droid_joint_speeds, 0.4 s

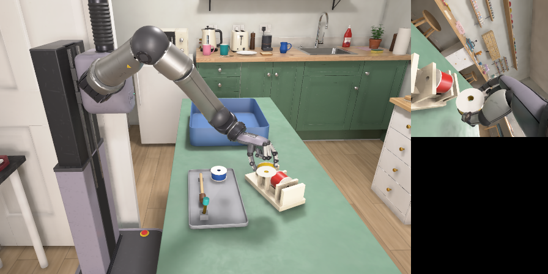R joints 131 36 12 108 33 55 -59, 570 -316 141, 26 -35 -90, 85 -35 39, 34, tips 13 7 105, 12 69 105, 5 38 53, -8 36 47. Torso joints 781. Base. Camera 385 -1049 583, 1 90 -43, 100 -2 -1

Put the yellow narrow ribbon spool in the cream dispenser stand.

[-0.05, -0.34, -0.11, -0.27, 0.11, -0.30, -0.54, 0.77, 0.000, 0.000, 0.000, 0.000, 0.000, 0.000, 0.000, 0.000, 0.000, 0.000, 0.000, 0.000, 0.000, 0.000, 0.000, 0.000]
